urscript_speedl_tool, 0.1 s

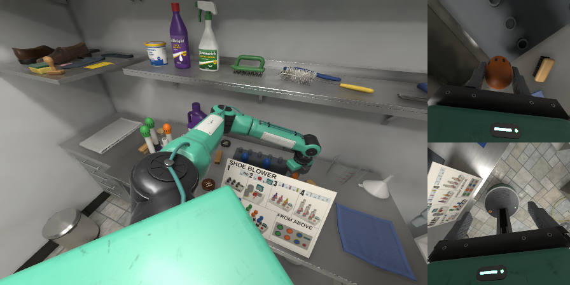R 417 298 67, 0 100 0, 42 0 -91, 110. L 386 614 457, 0 100 0, 94 -1 34, 48. Base. Head 65 40. Camera 756, 0 65 76, 100 0 0

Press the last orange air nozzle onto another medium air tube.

speedl(in_tool([0.000, 0.000, 0.000, 0.00, 0.00, 0.00]), a=5) # right
rq_move(0) # right
speedl(in_tool([0.111, -0.162, -0.139, 0.00, 0.00, 0.00]), a=5) # left
rq_move(165) # left
set_base([0.000, 0.000, 0.00])
set_head([0.00, 0.00])
